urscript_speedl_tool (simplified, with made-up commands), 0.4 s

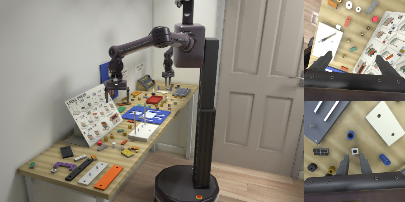R 156 715 2469, 0 100 0, -89 0 -45, 25. L -197 534 1488, 0 100 0, -100 0 4, 110. Base. Camera 766, 0 34 94, 100 -1 0

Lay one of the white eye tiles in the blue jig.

right: speedl(in_tool([0.004, 0.003, 0.002, 0.00, 0.00, 0.00]), a=5)
right: rq_move(196)
left: speedl(in_tool([0.000, 0.000, 0.000, 0.00, 0.00, 0.00]), a=5)
left: rq_move(0)
set_base([0.000, 0.000, 0.000])
